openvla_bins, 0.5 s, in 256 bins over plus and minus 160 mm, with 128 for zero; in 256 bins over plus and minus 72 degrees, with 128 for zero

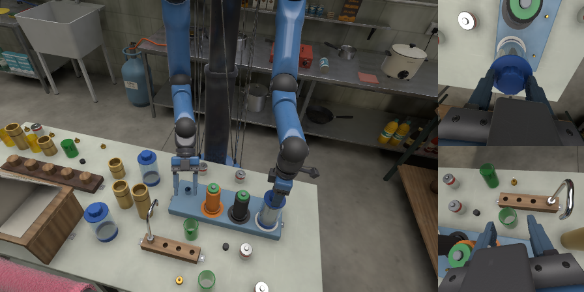R -116 159 869, 0 100 -1, -100 0 -9, 54. L 197 169 854, -6 71 70, 23 -68 70, 54. Base. Camera 925, 6 -71 -70

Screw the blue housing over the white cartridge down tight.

128 128 128 128 128 128 146 128 128 128 134 58 59 146 128 128 128
